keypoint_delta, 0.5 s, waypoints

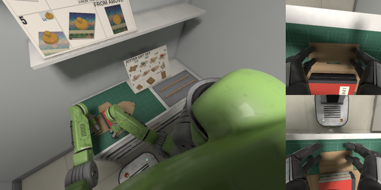R -151 787 216, 2 99 -16, -83 -7 -56, 62, tips 18 -39 140, 18 38 140, -18 39 140, -18 -41 140. L -349 786 261, 0 100 0, -60 0 80, 97, tips 18 56 147, 18 -57 146, -18 -57 146, -18 56 146. Base. Camera 1651, 0 82 57, 100 0 0

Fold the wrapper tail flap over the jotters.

R497501500499500499502498495t500500500i500500500m500501501r500507500 L500505499505500496499498503t500500500i500502501m500501500r500500500 B500500500
